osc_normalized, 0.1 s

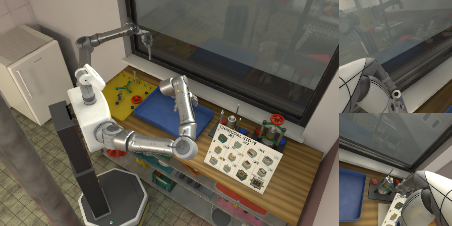R 536 -181 1253, 0 0 -100, 100 0 0, 104, tips 9 -10 133, 25 112 135, 6 113 135, -11 113 131. L 643 555 1188, 9 -33 -94, -97 -25 0, 4, tips 16 -35 134, 17 -63 135, 7 -49 68, -12 -47 60. Base. Camera -36 -1135 2407, 30 60 -74, 89 -46 -1

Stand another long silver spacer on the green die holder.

[-0.003, -0.004, 0.001, 0.000, 0.000, 0.000, -1.00, 0.000, 0.000, 0.000, 0.000, 0.000, 0.000, 0.000, 0.000, 0.000, 0.000, 0.000, 0.000, -0.003, -0.004, 0.004, 0.000, 0.000, 0.000, 1.00, 0.000, 0.000, 0.000, 0.000, 0.000, 0.000, 0.000, 0.000, 0.000, 0.000, 0.000, 0.000, 0.050, -0.106, -0.049]
